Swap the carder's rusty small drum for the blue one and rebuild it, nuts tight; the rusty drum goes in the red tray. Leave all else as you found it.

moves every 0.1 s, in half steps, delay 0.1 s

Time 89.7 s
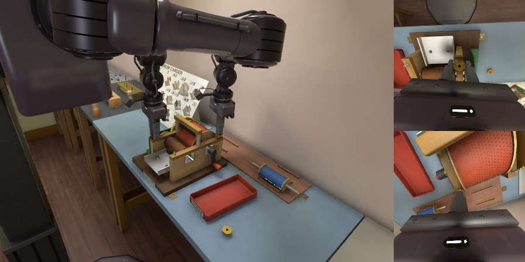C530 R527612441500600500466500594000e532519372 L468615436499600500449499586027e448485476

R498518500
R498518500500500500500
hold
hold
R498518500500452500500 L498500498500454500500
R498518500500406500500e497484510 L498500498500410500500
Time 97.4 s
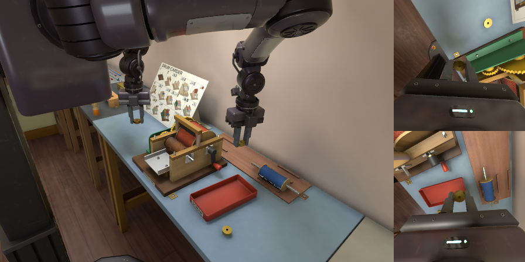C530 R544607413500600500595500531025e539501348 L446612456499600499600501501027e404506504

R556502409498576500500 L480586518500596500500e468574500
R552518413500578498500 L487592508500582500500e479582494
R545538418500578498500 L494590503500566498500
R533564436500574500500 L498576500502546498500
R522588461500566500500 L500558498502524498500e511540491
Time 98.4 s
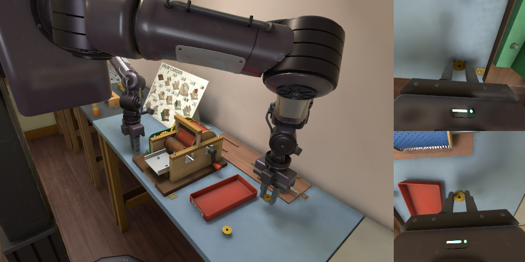C530 R562639383499600499564500423025e538520332 L442646461499600500562501421027e400529502

R496530498502500500513
R498514498
hold
hold
hold
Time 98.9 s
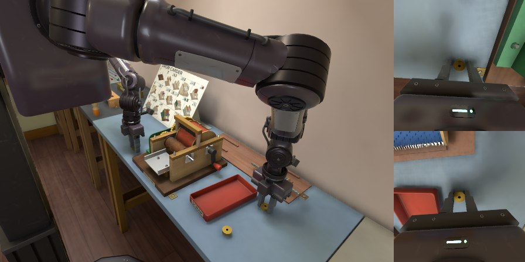C530 R562646383500600500562500422030e537525335 L441646461499600500562501421038e400529502

hold
hold
hold
R498484498 L498486500
R498466500500500500494 L498468500500500500494
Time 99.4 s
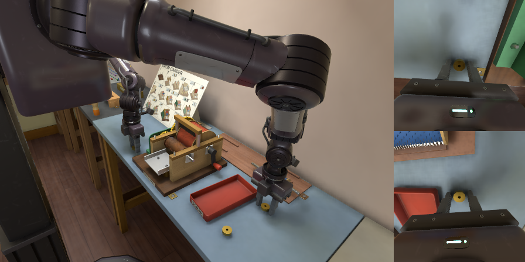C530 R562646383500600500562500422038e537525335 L441646461499600500562501421038e400529502

R498440500e504464485 L498444498
R498418500 L498422498
R498402498 L498406500
R494396499 L500400498
R482400500 L507400491
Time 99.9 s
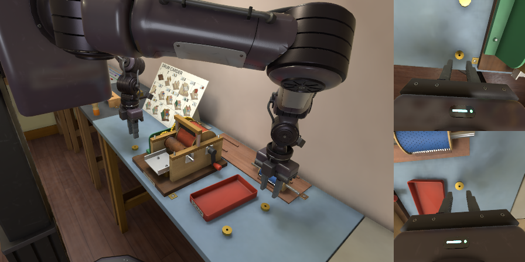C530 R562626383500600500562500422032e538515327 L442626461500600500562501421032e394521504

R466412504 L520410483e521462506
R442436507 L541434469e561470503
R421462509 L561460454e594484495
R404486509 L574484445e613496484
R396498510 L579498438498500500500e621488471
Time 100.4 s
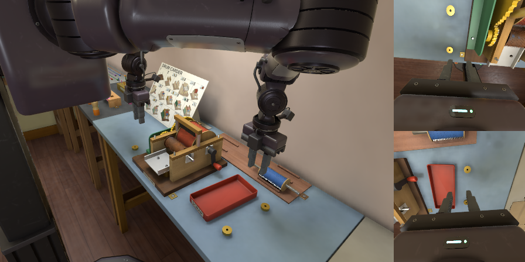C530 R547608385500600500562500422032e536507319 L453608453499600500562501421032e404512504

R392504509 L575502441e610492463
R393500511 L568500448e588498463
R397500512 L546500462
R407502511 L526502479
R431500510 L509500491
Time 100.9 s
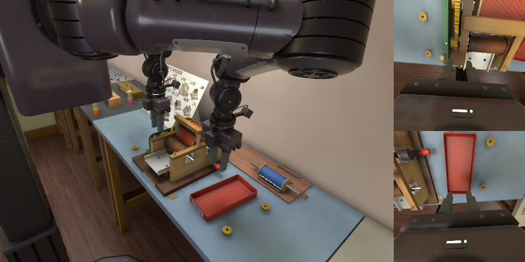C530 R519609387500600500562500422032e537509322 L471609440499600500562501421032e431511495

R456500505
R480500502 L498500500
R494500499
hold
hold
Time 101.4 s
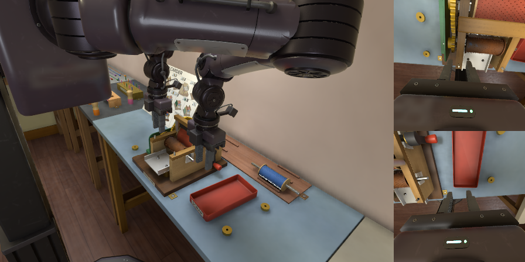C530 R511609389500600500562500422032e538510327 L472609439499600500562500421032e433512494

hold
R496498500
hold
L496498502
hold
hold
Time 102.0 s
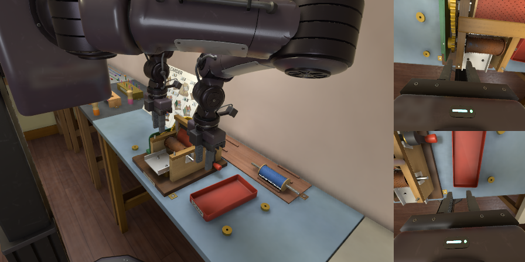C530 R511609388500600500562500422032e538510327 L471609439499600500562500421032e432512494

hold
L498514498
L498528498
L498534498
L498534500
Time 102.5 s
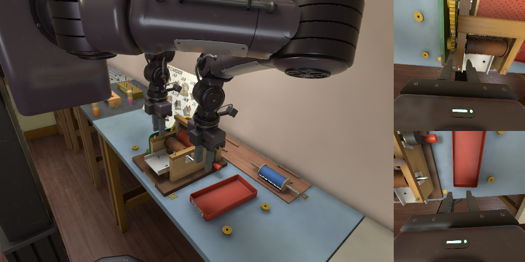C530 R511609388500600500562500422032e538510327 L471613439499600500562500421032e433514494

L498530500
L498522500
L496510498
hold
hold
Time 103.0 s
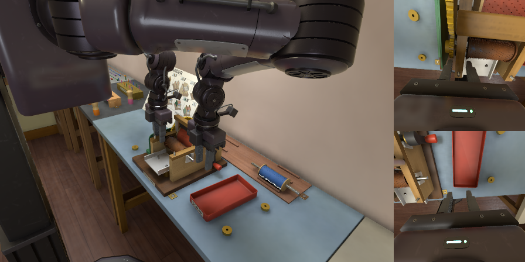C530 R511609388500600500562500422032e538510327 L471619439499600500562500421032e433518493

L498500500500500500477
hold
hold
hold
hold
hold
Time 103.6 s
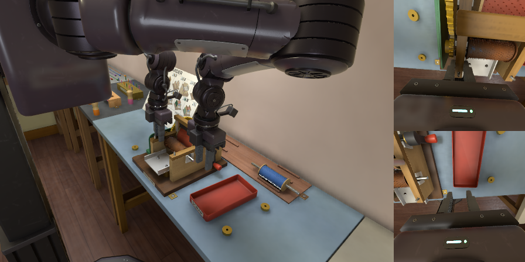C530 R511609388500600500562500422032e538510327 L472619439499600500562500421017e433518493

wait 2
L498488500
L498478500
L498472500
L496468500
L496458500
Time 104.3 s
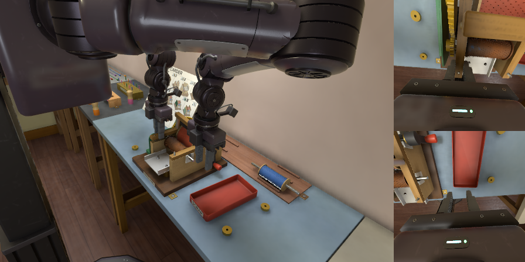C530 R511609388500600500562500422032e538510327 L472616439499600499562500421017e433516493

L496450502
L491448505e495454507
L482450514e485442508
Re501494508 L462464535e454458522
L440480554e420476536
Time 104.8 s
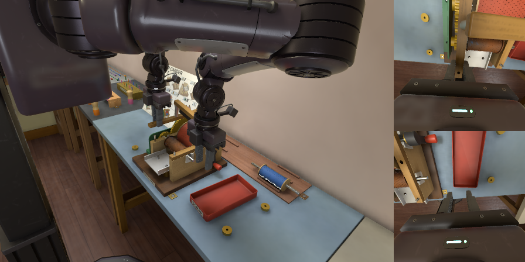C530 R511609388500600500562500422032e538510327 L470603441499600500562501421017e430506495

L427492565
R494498503 L422498572
R491500509 L420498572
R484500518 L422498572502500500500
R472498534 L424500572
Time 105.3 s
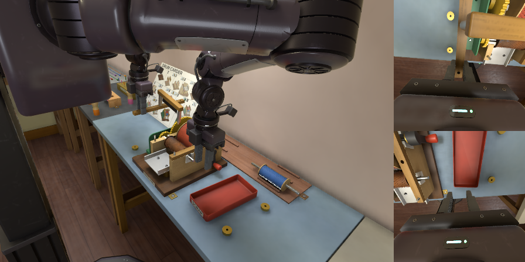C530 R511609389500600500562500422032e538509328 L451600458499600499562500421017e402502504

R460498549 L424502570
R449500560 L424508570
R444500567 L427520565
R447498563 L442544551
R456498554 L460570535
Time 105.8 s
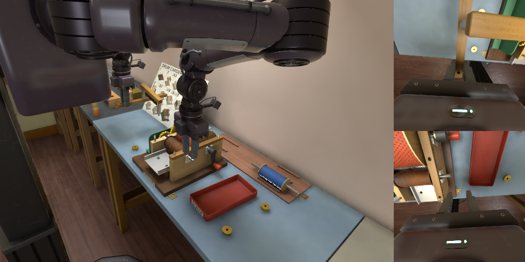C530 R499609404500600500562500422032e539512349 L431603478499600500562500421017e366507499

R470500536 L480588518e502524500
R482500520e492498535 L493596505e525528509
R493498507 L500598498e536532514
L502594496e540538511
L500578496e533530510
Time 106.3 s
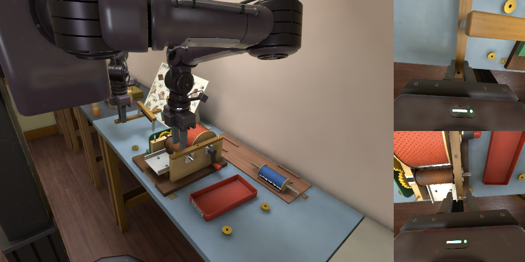C530 R492609413500600500562500422032e537513362 L425628483498600500562501421017e367514499

L500560496
L500542496
L502530498
L502524498
L500520496
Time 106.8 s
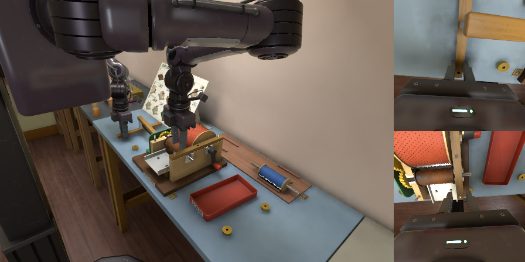C530 R492609413500600500562500422032e537513362 L425644483499600500562501421017e375521501

hold
L500500496500500500515
hold
L500498498
hold
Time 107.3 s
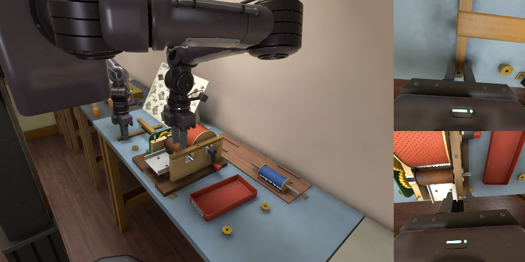C530 R492609413500600500562500422032e537513362 L425647483499600500562500421017e377522501

hold
hold
hold
hold
hold
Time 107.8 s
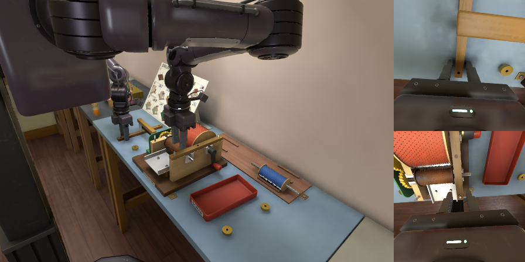C530 R492609413500600500562500422032e537513362 L425647483499600500562500421032e376522501

R500500496 L500498496
R502500496 L501498494
hold
L502498496
hold
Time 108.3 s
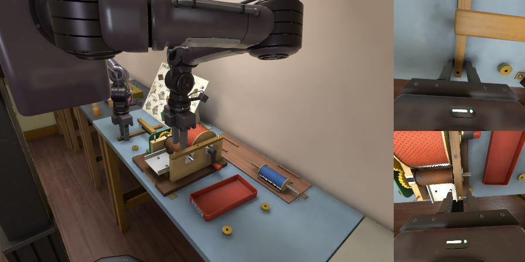C530 R492609413500600500562500422032e537513362 L425647483499600500562500421032e377523501

hold
R500512498
R500526498
R500534496
R500534496
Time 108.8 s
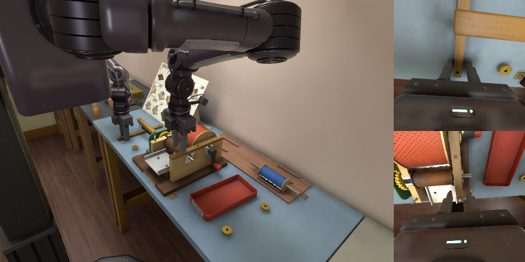C530 R492613413500600500562500422032e536514362 L425647483499600500562500421032e377523501

R500530496
R500522498
hold
R500502496
R500498496500500500476
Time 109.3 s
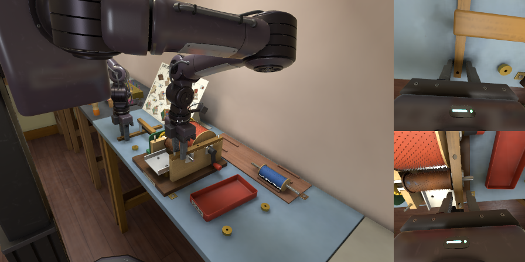C530 R492619413500600500562500422032e536518363 L425647483499600500562500421032e377523501

hold
hold
hold
hold
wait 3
R500490498 L500484498
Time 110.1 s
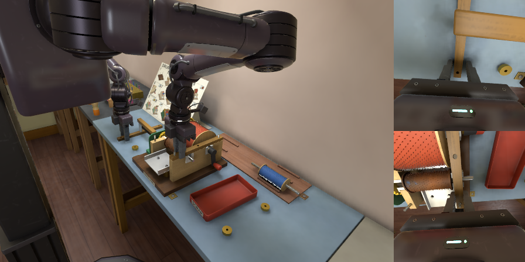C530 R492619413500600500562500422017e536518363 L425647483499600500562500421032e377523501

R500480498 L500466498
R498474496 L500438498
R498470496 L500414498500500498528
R503466492 L500410496498494498500
R510468485 L501418494494486497500
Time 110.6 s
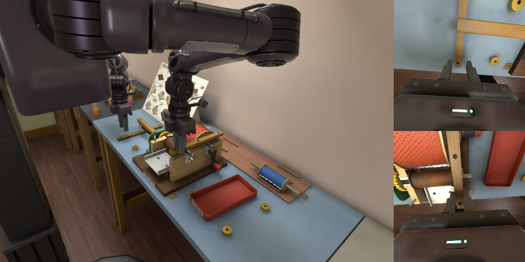C530 R492613413500600500562500422017e536516362 L425632483500600499562499422032e369517500

R526476467 L513428488485472492500
R544486444 L522436483478458486500
R556494427e513482406 L533444476474452487500
R563498418e504484397 L541452469471452489500
R565500418e499484391 L549458468469452492500
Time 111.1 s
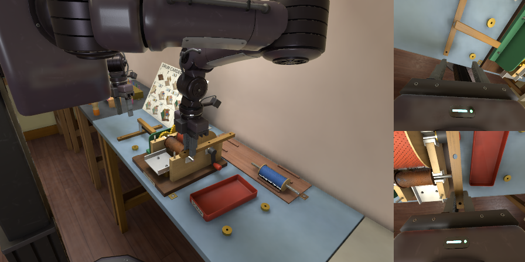C530 R503608400500600500562500422017e539511346 L431614479513598484584481449060e357512494

R565500418 L553466468467452494500
R565498418 L556470467465454494500
R563500418 L556474465463456496500
R563500418 L556474465462456499500
R565500418 L556474465460456501500
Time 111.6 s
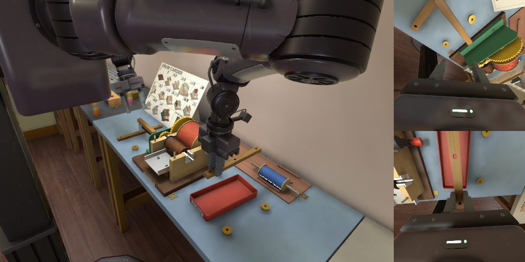C530 R521609378499600500562500422017e535508315 L446605470529588462595468499060e358512495

R563500418 L556474465458458503500
R561506420 L554474465458462505500
R556524429 L555474467457464507500
R545546442 L553474470455464507500e525504511
R531570460 L543478475455466509500
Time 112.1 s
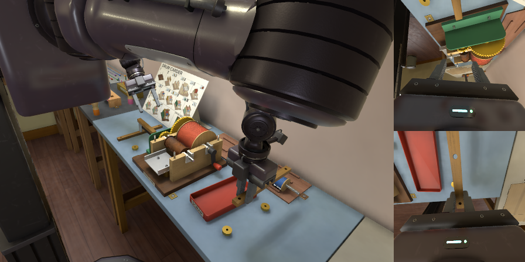C530 R538613357499600500562500422017e522510294 L462598460544570443587482545060e363514498

R517588478 L532482482459472509500
R505598489 L515490490472484505500
R500596498
R496582500e520536536
R496564500
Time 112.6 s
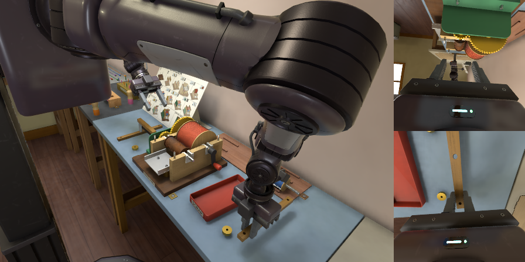C530 R542638352499600499562500422017e527515300 L468595457550557435579500562060e366515499

R496542500
R498524500
R498510500
R498502500500500498515
R498500500
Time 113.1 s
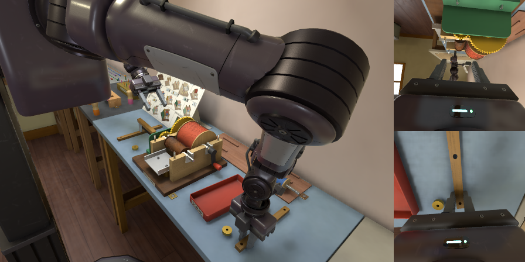C530 R541647352500600499562500422017e529520305 L468595457550557435579500561060e366515499

hold
hold
hold
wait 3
R498498500 L496500500
hold
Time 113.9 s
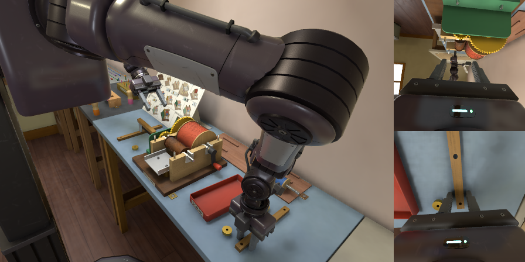C530 R541647352500600499562499422032e529520305 L468595457550557435579500561060e366515499

R498498500
hold
R498498500
R498496500
R498484500
R498468498500500500540
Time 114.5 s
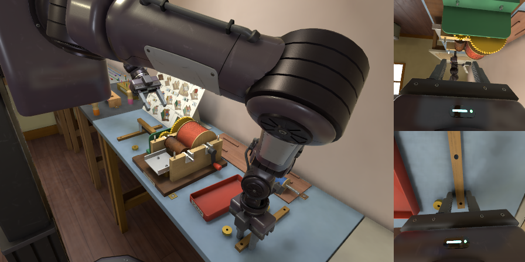C530 R541646353500600499562499422032e529520305 L468595458550557435579500561060e366515499

R498440498500500500540
R498416498500500500540
R498400498500500500540
R496394500500500500540
R493396507500500502540
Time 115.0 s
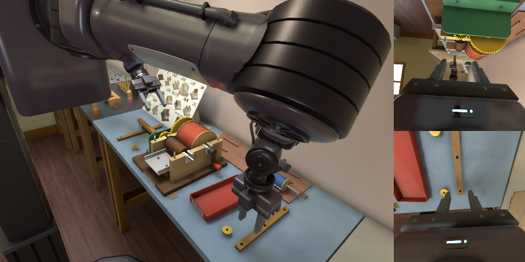C530 R541625353500600500562500422048e524514296 L468595457550557435579500561060e366515499

R486404518498500502540
R474428535498502500540
R462456555
R450480574e545494557 Le502502502
R442492586
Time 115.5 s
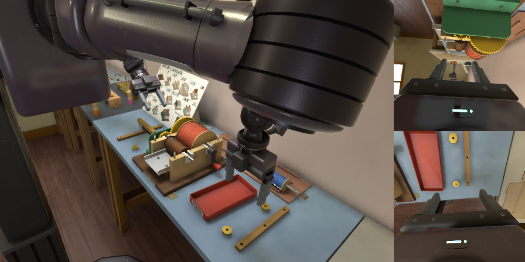C530 R535606363500600500562500421102e522511294 L468595457550557435579500561060e366515499

R438498588
R436500588
R436498588
R438498588e535504611
R438500590e529490621
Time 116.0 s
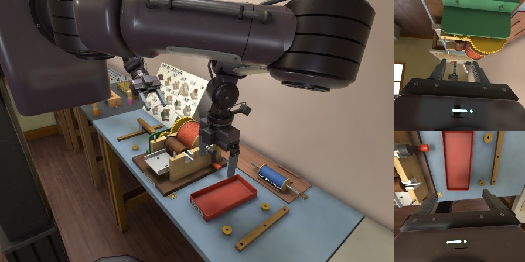C530 R518606387500600499562499421110e536512318 L468595458550557435579500561060e366515499

R438498590e517488625 L498498498
R438498588e504498620
R438498588e494490620
R438500586e482486621
R440500586e473496610
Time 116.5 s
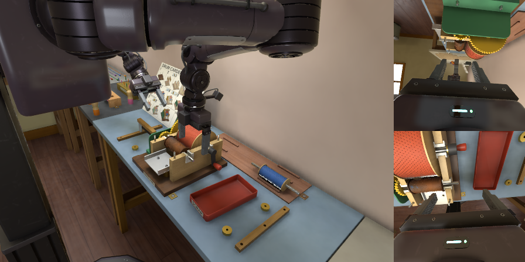C530 R501606413500600499562499421110e539510353 L468595458551557435579500561060e366515499

R443502581e467508597
R450508570e467514578
R467526546e472520556
R484542520
R495542505
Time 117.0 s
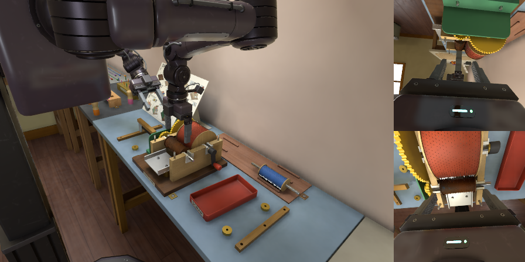C530 R489610431500600499562499421110e530512377 L468595458551557435579500561060e366515499

R500536498
R500528496
R500520496
R500510498
hold
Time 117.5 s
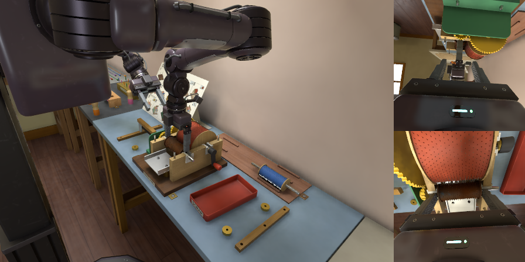C530 R488619432500600499562499421110e529517379 L468595458550557435579500561060e366515499

hold
R500498496500500500475
hold
hold
hold
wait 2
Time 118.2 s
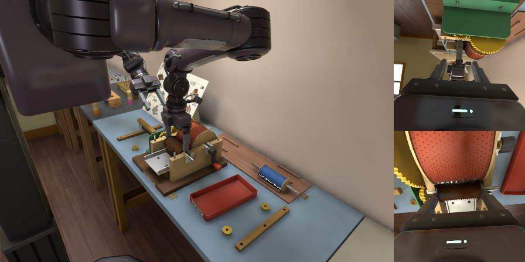C530 R488619432500600499562499421102e529517379 L468595458551557435579500561060e366515499

hold
hold
hold
R502500496
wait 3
R502492496
R502482496
R500472498
R498464496
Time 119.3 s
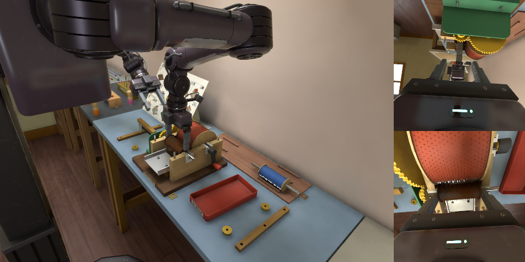C530 R489617431500600499562499421101e529516379 L468595458550557435579500561060e366515499

R498446496
R498434498e504448498
R500442498e500440502
R500460498e502462498
R500480496e502484498
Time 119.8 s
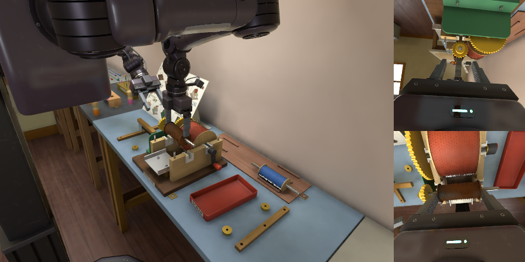C530 R489603431500600499562499421101e530506378 L468595458550557435579500561060e366515499

hold
hold
hold
L507508487
L515518476
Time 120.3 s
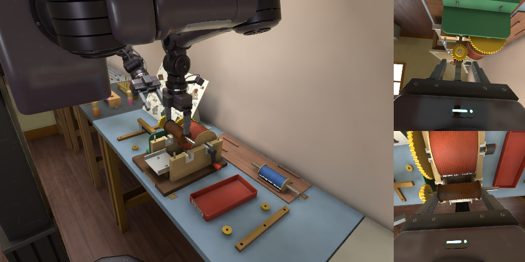C530 R489602431500600499562499421101e530504378 L468595458551557435579500561060e366515499

L526532463
L533542454
L531540458
L522528469
L514518478
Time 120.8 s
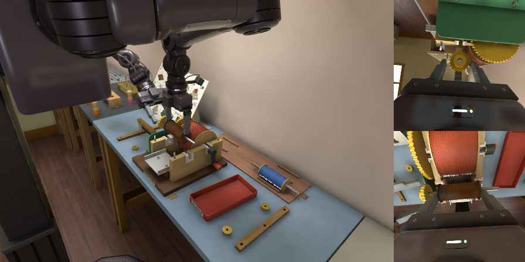C530 R489602431500600499562499421101e530504378 L476605448550557435579500561060e376521501

L508512483
hold
hold
L500498498
L502498496500498500470
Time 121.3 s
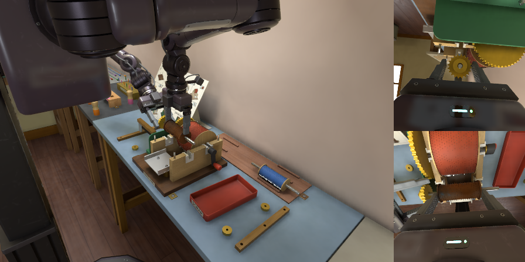C530 R489602431500600499562499421101e530504378 L477608446551557435579500561060e380523502

hold
hold
L498498498
hold
hold
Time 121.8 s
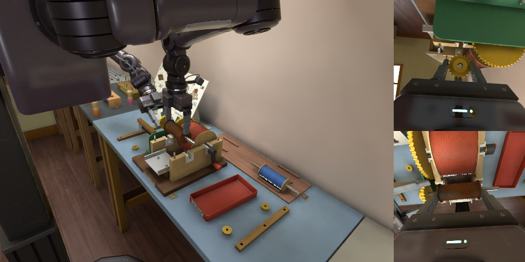C530 R489602431500600499562499421101e530504378 L477607446551557435578500562048e379523502

R500496498502500500500
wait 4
L500500496
L501500494
hold
hold
R498496498502500502500
L500500496
hold
L496500502
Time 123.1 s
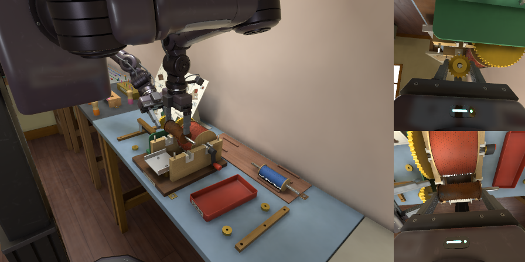C530 R489602431500600499562499421101e530504378 L477607446551557435578500562047e380523502

L491500507
L488500514
L484502518502500502500
L482502520
L482502520
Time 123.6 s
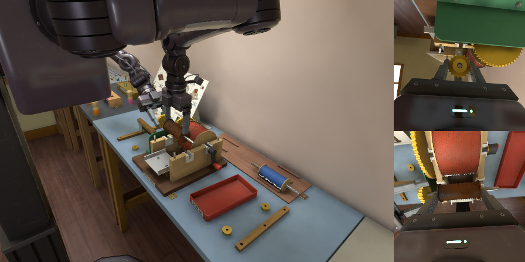C530 R488601432499600500562500422101e530504378 L476607448551556435579500562047e378523501

L482502518e492490501
R507498489 L479504525e492488501
L474500533
L472486536
L482460520
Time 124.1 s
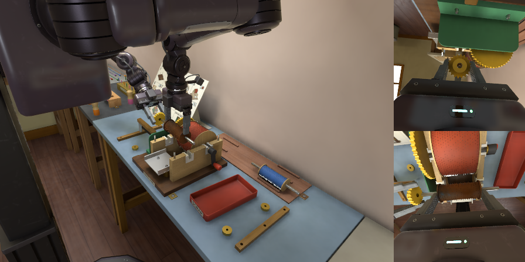C530 R489602432499600500562500421101e530504377 L471607454551557436579500562047e374520501

L489444507
L496448500
L500462498
L500482498
L500494498
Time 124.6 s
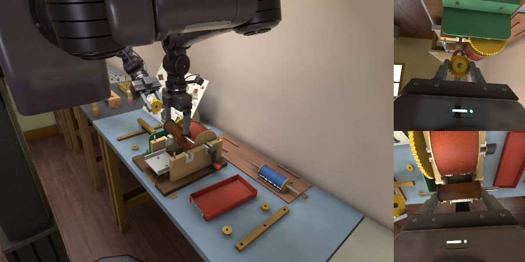C530 R489601431500600500562500421101e530504377 L468596457551557436579500562047e366515499

hold
hold
R506498485
R519498472
R536498451
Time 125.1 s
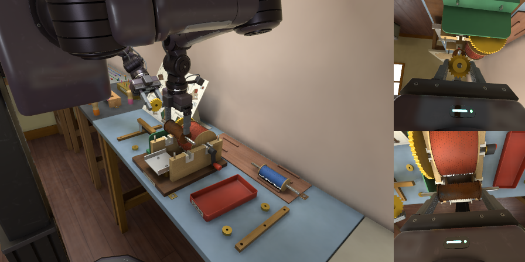C530 R489602430500600500562500421101e531504376 L468595457551557436579500562047e366515499

R550498434
R555498425
R554498427500498500500e521488419
R545498438498488500500e514486432
R537496453498478500500e506490451
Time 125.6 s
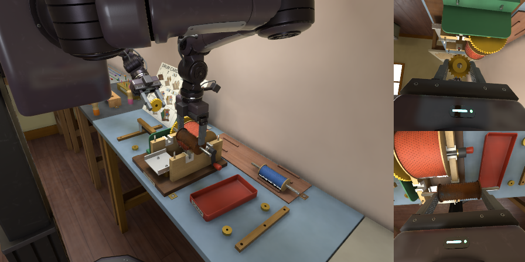C530 R503602414500600500562500422101e538502356 L468595457551557436579500562047e366515499

R534498462500470498500e505490455
R536498465500466500500
R538498465500464500500
R540498465500464500500
R542500467500464500500
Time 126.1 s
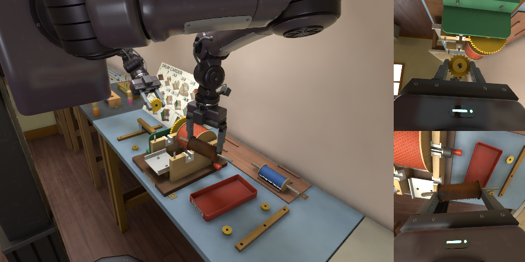C530 R513601403500600499582500443101e539500342 L468595457551557436579500562047e366515499

R543502469500464500500
R541508473502462500500
R537516473500462500500
R531526476500462498500
R526536481500462498500e501526490
